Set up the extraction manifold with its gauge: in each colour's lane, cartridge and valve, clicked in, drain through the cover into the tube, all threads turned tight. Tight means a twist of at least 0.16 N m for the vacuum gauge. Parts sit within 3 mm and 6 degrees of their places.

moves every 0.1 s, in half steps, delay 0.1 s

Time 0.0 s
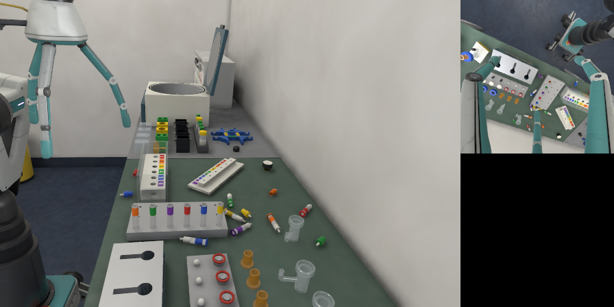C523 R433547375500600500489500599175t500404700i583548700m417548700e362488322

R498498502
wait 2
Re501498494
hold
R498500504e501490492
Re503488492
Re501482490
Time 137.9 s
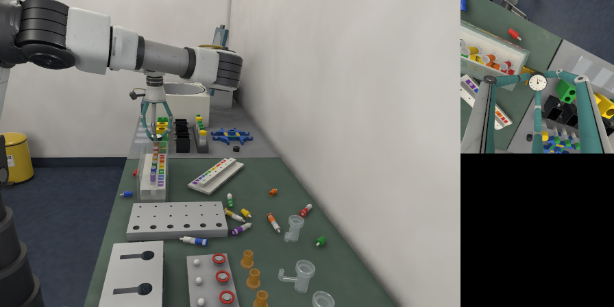C523 R435606521500600501489499599035t500477698i522510699m479513699e494527451

hold
R498498498500508500500
R498498498500516500500i470493490m524481490
R498498498500522500500
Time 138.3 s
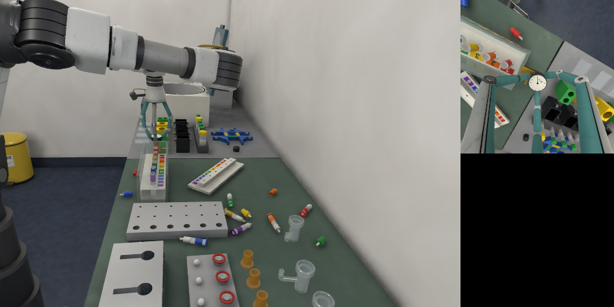C523 R435606521500600501488499599035t500477698i521511699m478513699e494527451

R498496498500524500500
R498496498500518500500i469495489m523479490
hold
hold
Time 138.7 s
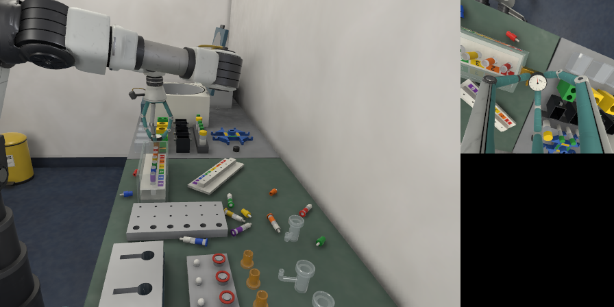C523 R435606521500600501500499600035t500477698i522510699m479514699e494527451

hold
R498498498500510500500i468496490m522477490
R498498498500516500500
R498496498500516500500
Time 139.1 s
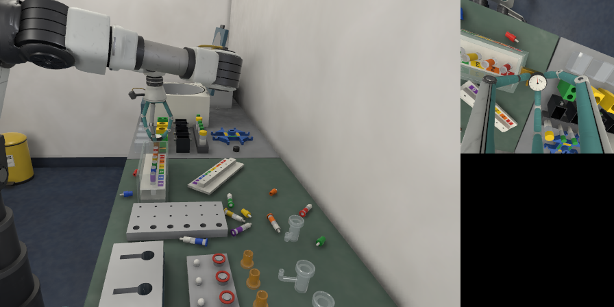C523 R435606521500600501501499600035t500477698i522510699m479513699e494527451

Ri468497489
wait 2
Rt500512497i475498493m518484493
Rt500504499i492499498m506494498
Rt500499500i501500500m499500500
Rt500499500i501501500m499500500
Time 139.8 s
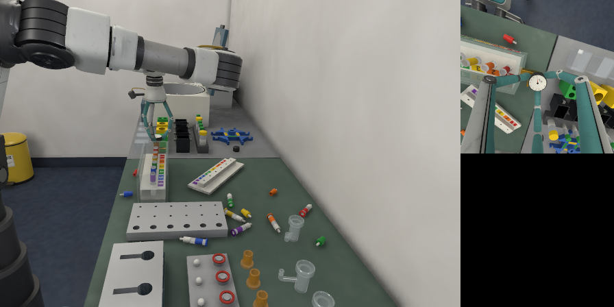C523 R435606521500600500507500600036t500477698i522510699m478514699e494527451

Rt500498500i501501500m498500500
R498498498t500498500i501502500m498500500
Rt500496500i503502500m497501500
Rt500497500i502502500
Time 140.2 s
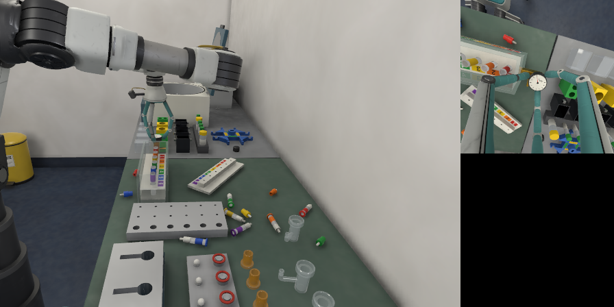C523 R435606521500600500508499600042t500474699i524512699m476515699e494527451

R498498498t500497500i502502500
Rt500498501i501502500m499500500
Rt500498501
hold
Ri500501500
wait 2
R498478498
R502458498500502498500t500497500i503501500m497501500
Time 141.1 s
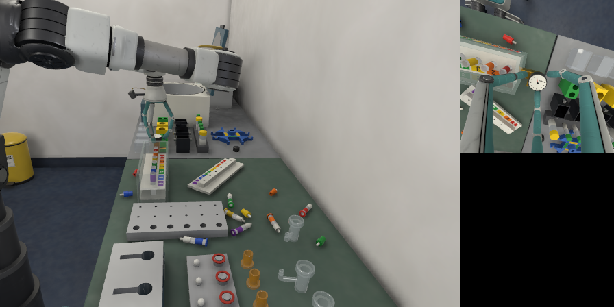C523 R435606521500600500508500600049t500469700i527515699m473516699e494527451

R516450499500512498500t500495500i505503500m495503500
R534456501500524500500t500495500
R564476506500544500500
R588494508500562502500
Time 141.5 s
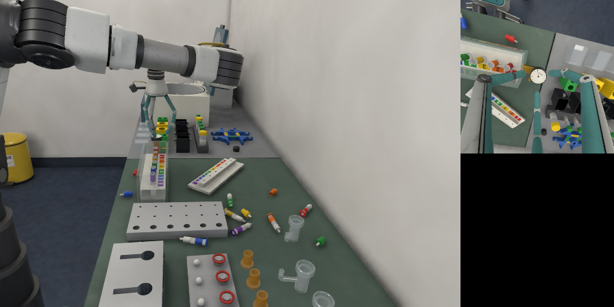C523 R437600521501600501514499599059t500464699i531518699m469518699e495525450

R607506512502576500500
R617510513502584500500
R623512513500586500500
R625514513500588500500
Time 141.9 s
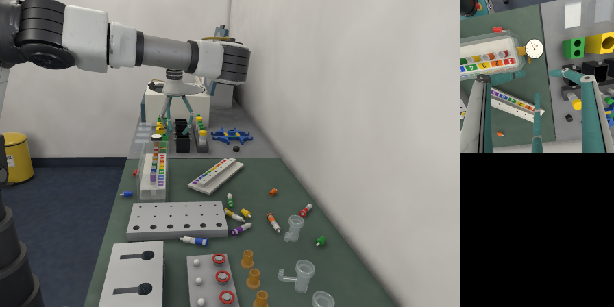C523 R455600524500600501553499585060t500464699i532518699m469518699e499521443

R627514514500588500500
R625512513502588500500
R625512511500588498500
R625512513500588498500
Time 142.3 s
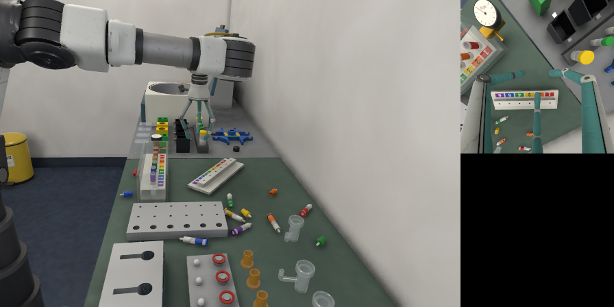C523 R477603526500600500589500546060t500464699i532518699m469518699e501518438

R625514513500588498500
R623512513500586498500
R616510511502582498500
R604510509502574498500
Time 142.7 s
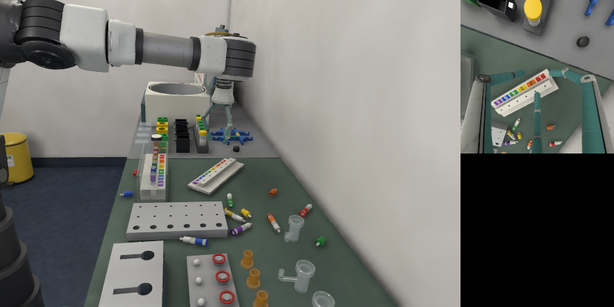C523 R499606529500600499600500494060t500464699i532518699m469518699e501518438

R582506507500558498500e490510521
R560504505500542500500
R532500503500524500500
R514498499500512498500
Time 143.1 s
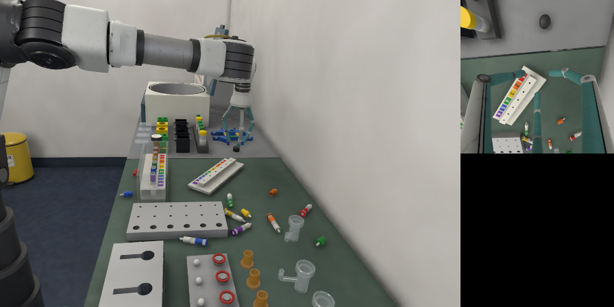C523 R515607531499600500590500457060t500464699i532518699m469518699e500519440

hold
R498496496
hold
B499500500
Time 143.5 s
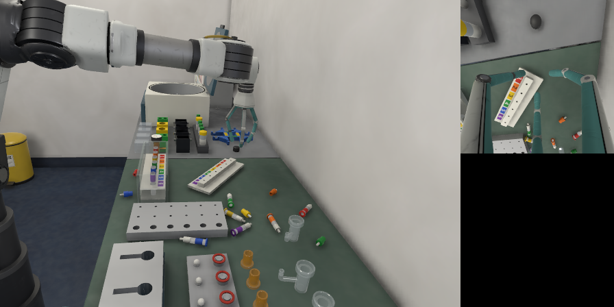C523 R517608531500600500588500452060t500464699i532518699m469518699e499520441

B493505501
B481512502
B468521503
R491486491 B459528503
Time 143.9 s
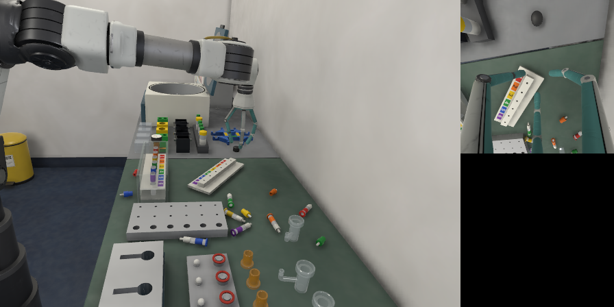C523 R516609529500600499588500452060t500464699i532518699m469518699e498519437

B453532504
B452531504
B456528504
B464522502
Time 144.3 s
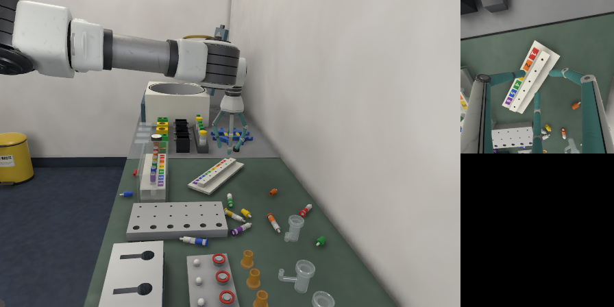C523 R504607508500600500589499454060t500464699i532518699m469518699e488519418

B476514502
B489506501
hold
hold
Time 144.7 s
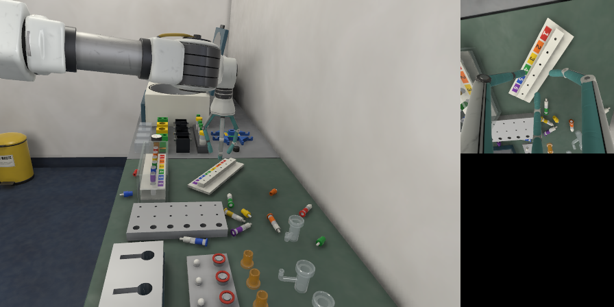C523 R498607497500600500589500454060t500464699i532518699m469518699e482520407

hold
hold
hold
hold
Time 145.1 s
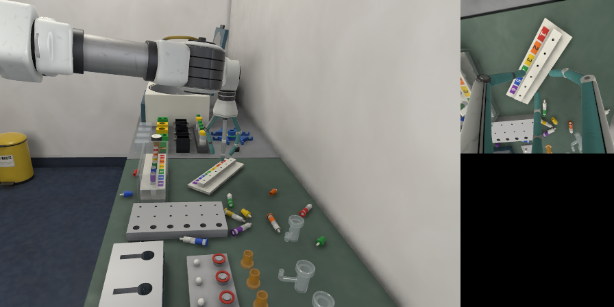C523 R500608498500600500589500454060t500464699i532518699m469518699e483520407

hold
hold
hold
R498518498
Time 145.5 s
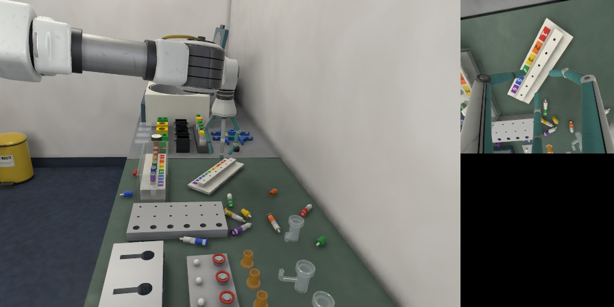C523 R499608498500600500589500454060t500464699i532518699m469518699e483520407

R498538498
R498552498
R498550496
R498534496
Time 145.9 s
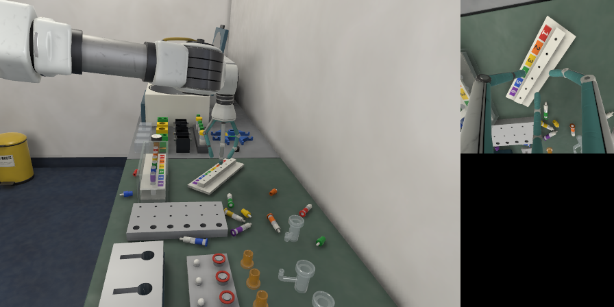C523 R499613498500600499589500454060t500464699i532518699m469518699e482521408

hold
hold
R498496498
hold
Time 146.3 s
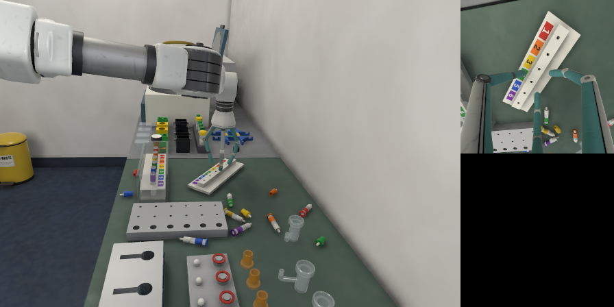C523 R499618498500600500589500454060t500464699i532518699m469518699e482523409

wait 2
R498508498502500500500
R498520498
R498528498
R496528500
R496528498
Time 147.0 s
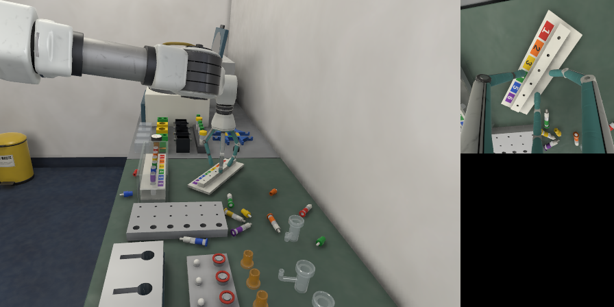C523 R499621498500600500589500454060t500464699i532518699m469518699e481524409

R496524498
R498514498
hold
hold
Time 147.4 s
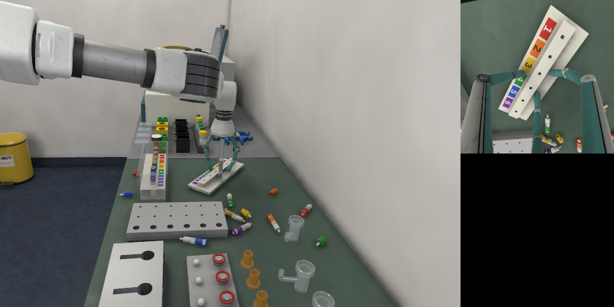C523 R499626498500600500589500454060t500464699i532518699m469518699e481526410

Rt500503500i498499500m502499500
Rt500508500i493496500m507496500
Rt500512500i490494500m510494500
Rt500512500i490494500m510494500
Rt500512500i490494500m510494500
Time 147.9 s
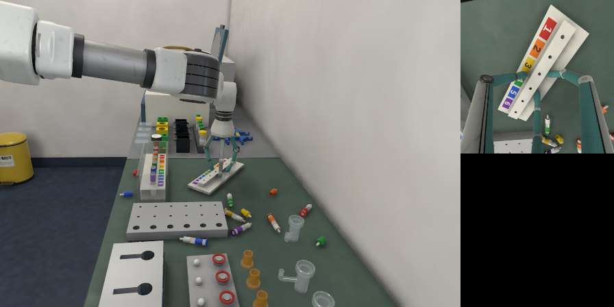C523 R499626498500600500589500454045t500472700i525515699m475515699e481526410

Rt500502500i490494500m505497500
Rt500508497i492494497m508494497
Rt500524490i476483488m526483488
Rt500539482i462474477m540474477
